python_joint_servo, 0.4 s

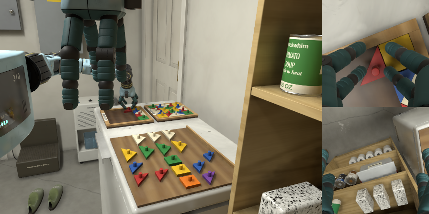R joints -17 137 46 90 137 -106 -57, 406 -266 399, 0 0 -100, 0 100 0, 112, tips 19 -66 131, 19 66 131, -19 66 131, -19 -66 131. L joints 110 100 -119 84 -117 74 -11, 341 708 44, 2 42 -91, 100 -4 0, 22, tips 19 19 131, 19 -19 131, -19 -20 131, -19 20 131. Torso joints 681. Base. Camera 474 -575 473, 4 95 -32, 100 -3 2
right.servo_j([-0.300, 2.394, 0.805, 1.565, 2.383, -1.841, -0.994])
right.gripper.move(0.112)
right.move_thumb(0.019, -0.066, 0.131)
right.move_index(0.019, 0.066, 0.131)
right.move_middle(-0.019, 0.066, 0.131)
right.move_ring(-0.019, -0.066, 0.131)
left.servo_j([1.919, 1.740, -2.083, 1.460, -2.041, 1.286, -0.200])
left.gripper.move(0.022)
left.move_thumb(0.019, 0.019, 0.131)
left.move_index(0.019, -0.019, 0.131)
left.move_middle(-0.019, -0.020, 0.131)
left.move_ring(-0.019, 0.020, 0.131)
torso.move(0.681)
base.move(0.000, 0.000, 0.000)

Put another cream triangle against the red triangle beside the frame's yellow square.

left.servo_j([1.939, 1.739, -1.993, 1.522, -2.056, 1.432, -0.151])
left.move_middle(-0.019, -0.020, 0.132)
left.move_ring(-0.019, 0.019, 0.131)
